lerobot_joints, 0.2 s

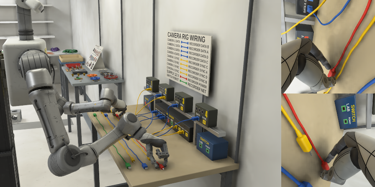R joints 7 34 -29 109 -18 -84 24, 548 -411 15, -1 -64 -77, 100 -1 0, 10, tips 15 32 135, 17 70 135, 6 47 80, -11 43 71. L joints 14 19 -36 104 -26 -95 19, 560 283 16, -5 65 -76, -100 1 7, 10, tips 15 -32 134, 16 -70 136, 7 -47 80, -11 -43 71. Torso joints 821. Base. Camera 57 -1441 652, 35 90 -27, 93 -36 0
{"right_j1.pos": 6.5, "right_j2.pos": 33.9, "right_j3.pos": -29.4, "right_j4.pos": 108.8, "right_j5.pos": -18.2, "right_j6.pos": -83.8, "right_j7.pos": 23.8, "right_grip.pos": 10, "right_thumb_x.pos": 15.4, "right_thumb_y.pos": 31.9, "right_thumb_z.pos": 134.6, "right_index_x.pos": 16.5, "right_index_y.pos": 69.6, "right_index_z.pos": 135.3, "right_middle_x.pos": 6.4, "right_middle_y.pos": 46.9, "right_middle_z.pos": 80.5, "right_ring_x.pos": -10.9, "right_ring_y.pos": 43.4, "right_ring_z.pos": 71.0, "left_j1.pos": 13.7, "left_j2.pos": 19.1, "left_j3.pos": -35.8, "left_j4.pos": 104.2, "left_j5.pos": -25.7, "left_j6.pos": -94.7, "left_j7.pos": 19.4, "left_grip.pos": 10, "left_thumb_x.pos": 15.5, "left_thumb_y.pos": -31.6, "left_thumb_z.pos": 133.9, "left_index_x.pos": 16.2, "left_index_y.pos": -69.6, "left_index_z.pos": 135.7, "left_middle_x.pos": 7.1, "left_middle_y.pos": -46.8, "left_middle_z.pos": 79.7, "left_ring_x.pos": -10.8, "left_ring_y.pos": -43.5, "left_ring_z.pos": 71.0, "t1.pos": 821.4, "forward.pos": 0.0, "left.pos": 0.0, "turn_left.pos": 0.0}

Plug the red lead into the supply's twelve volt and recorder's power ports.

{"right_j1.pos": 6.5, "right_j2.pos": 33.9, "right_j3.pos": -29.4, "right_j4.pos": 108.8, "right_j5.pos": -18.1, "right_j6.pos": -83.8, "right_j7.pos": 23.7, "right_grip.pos": 8, "right_thumb_x.pos": 16.4, "right_thumb_y.pos": 34.9, "right_thumb_z.pos": 134.6, "right_index_x.pos": 16.2, "right_index_y.pos": 69.4, "right_index_z.pos": 135.3, "right_middle_x.pos": 6.3, "right_middle_y.pos": 46.9, "right_middle_z.pos": 80.6, "right_ring_x.pos": -10.9, "right_ring_y.pos": 43.9, "right_ring_z.pos": 71.1, "left_j1.pos": 13.6, "left_j2.pos": 19.1, "left_j3.pos": -35.8, "left_j4.pos": 104.3, "left_j5.pos": -25.7, "left_j6.pos": -94.7, "left_j7.pos": 19.4, "left_grip.pos": 9, "left_thumb_x.pos": 15.5, "left_thumb_y.pos": -32.6, "left_thumb_z.pos": 133.9, "left_index_x.pos": 16.2, "left_index_y.pos": -66.6, "left_index_z.pos": 135.6, "left_middle_x.pos": 7.2, "left_middle_y.pos": -47.0, "left_middle_z.pos": 79.4, "left_ring_x.pos": -10.8, "left_ring_y.pos": -43.9, "left_ring_z.pos": 71.1, "t1.pos": 821.4, "forward.pos": 0.0, "left.pos": 0.0, "turn_left.pos": 0.0}
